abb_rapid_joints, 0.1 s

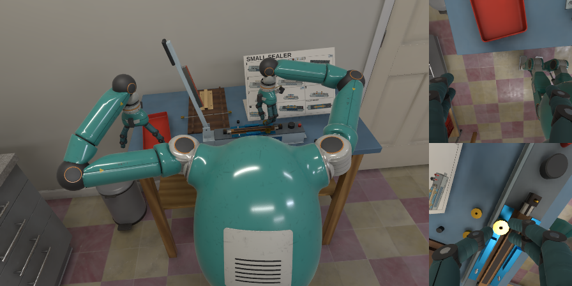R joints 125 54 -66 112 109 -98 -128, 419 -51 98, -2 1 -100, -81 -59 1, 20, tips 0 -19 145, 12 18 146, -12 18 147. L joints 127 147 -56 137 -45 115 -60, 183 404 174, 0 0 -100, 0 -100 0, 126, tips 0 75 145, 12 -74 147, -12 -74 147. Torso joints 357. Base. Camera -554 28 826, 74 11 -66, 8 -99 -8
T_ROB_R: MoveAbsJ [125.3,53.7,-66.2,111.6,108.5,-97.8,-127.7], vmax, fine, tool0;
T_ROB_R: g_MoveTo 20.4;
T_ROB_R: Set_thumb [0.0,-19.1,145.0];
T_ROB_R: Set_index [11.5,18.5,146.3];
T_ROB_R: Set_middle [-11.5,18.3,146.5];
T_ROB_L: MoveAbsJ [127.3,146.6,-55.7,137.1,-45.4,115.1,-60.1], vmax, fine, tool0;
T_ROB_L: g_MoveTo 126.1;
T_ROB_L: Set_thumb [0.0,75.1,145.5];
T_ROB_L: Set_index [11.5,-74.0,146.6];
T_ROB_L: Set_middle [-11.5,-74.0,146.6];
Set_torso [356.9];
Set_base [0.0,0.0,0.0];

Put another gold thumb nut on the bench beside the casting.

T_ROB_R: MoveAbsJ [128.1,54.7,-69.3,111.6,109.9,-95.8,-102.0], vmax, fine, tool0;
T_ROB_R: g_MoveTo 25.6;
T_ROB_R: Set_thumb [0.0,-21.8,145.4];
T_ROB_R: Set_index [11.5,21.3,146.7];
T_ROB_R: Set_middle [-11.5,21.2,146.8];
T_ROB_L: MoveAbsJ [127.3,146.5,-55.2,136.8,-45.1,115.4,-60.0], vmax, fine, tool0;
Set_torso [355.1];
Set_base [0.0,0.2,0.0];
